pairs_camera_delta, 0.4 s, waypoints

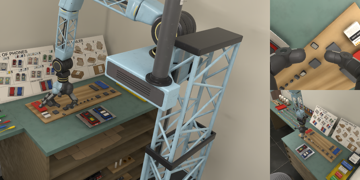R -419 100 1669, -11 86 49, -99 -11 -3, 32, tips 0 -29 158, 30 122 160, 0 27 160, -30 124 157. Camera 1022, 13 -86 -49

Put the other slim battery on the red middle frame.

position x=-85 y=+16 z=-16 rotation rx=+5.3 ry=-36.9 rz=-19.9 grip=+1 thumb thumb_x=+0 thumb_y=+0 thumb_z=+0 index index_x=+0 index_y=+4 index_z=-4 middle middle_x=+0 middle_y=+0 middle_z=+0 ring ring_x=+0 ring_y=+0 ring_z=+0
